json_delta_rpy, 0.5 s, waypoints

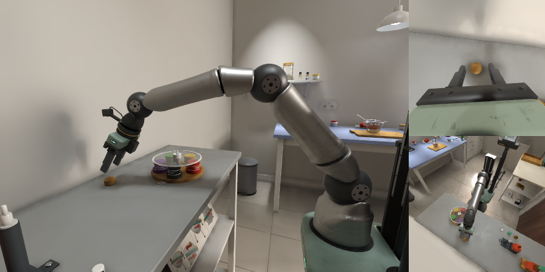R 733 206 66, 51 12 -85, 22 -98 0, 54. Base. Camera 228 657 288, 36 -91 -21, -93 -37 -1

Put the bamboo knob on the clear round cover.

{"arm": {"position": {"x": 4.9, "y": 5.8, "z": -7.0}, "rotation": {"roll": -0.1, "pitch": -0.3, "yaw": 0.4}}, "base": {"forward": -0.1, "left": 0.0, "turn_left": 0.0}}
